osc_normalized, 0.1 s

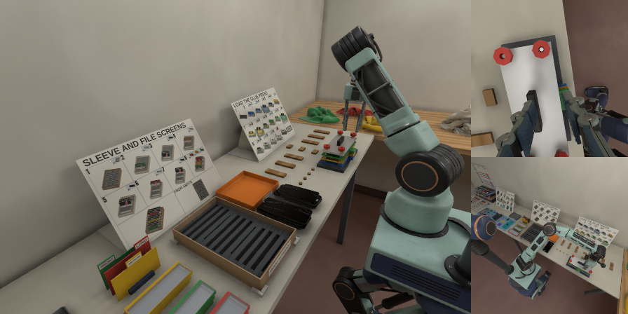R 302 -455 978, 1 -1 -100, -100 -10 0, 38. Base. Camera 81 680 1360, 55 -71 -44, -80 -59 -5

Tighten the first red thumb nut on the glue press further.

[0.000, 0.060, 0.000, -0.002, 0.006, 0.266, 0.46, 0.000, 0.000, 0.000]
